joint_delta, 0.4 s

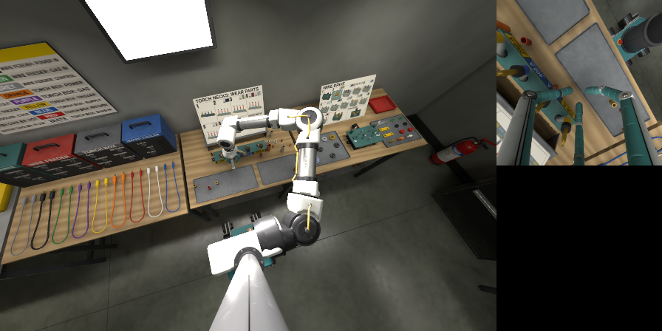R joints 108 30 -117 100 -79 71 131, 478 -60 146, 0 -2 -100, -40 92 -2, 30, tips 0 -21 199, 18 11 199, -19 11 199. Torso joints 399. Base. Camera 47 -25 1081, 38 -12 -92, -30 -95 0

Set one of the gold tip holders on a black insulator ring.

R447369500477475446605501t500500500i500500500m500500500 B500500500
